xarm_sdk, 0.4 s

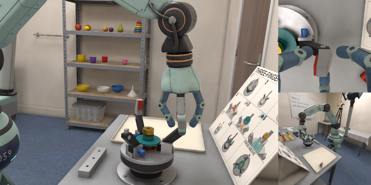R 592 -47 151, 11 8 -99, 88 -47 6, 42, tips 0 -29 147, 25 14 147, -25 14 146. Base. Camera 595 -646 372, -18 95 -24, 98 20 4
arm.set_servo_cartesian([591.7, -46.6, 151.5, 176.4, -7.2, 62.5])
arm.set_gripper_position(252)
arm.move_thumb(0.0, -29.3, 146.6)
arm.move_index(25.4, 14.4, 146.7)
arm.move_middle(-24.9, 14.3, 146.2)
base.move(0.0, 0.0, 0.0)

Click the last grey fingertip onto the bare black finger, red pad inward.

arm.set_servo_cartesian([586.9, -48.3, 192.2, 176.3, -7.2, 63.1])
arm.move_thumb(0.0, -29.4, 146.8)
arm.move_index(25.3, 14.7, 146.7)
arm.move_middle(-25.5, 14.8, 145.9)
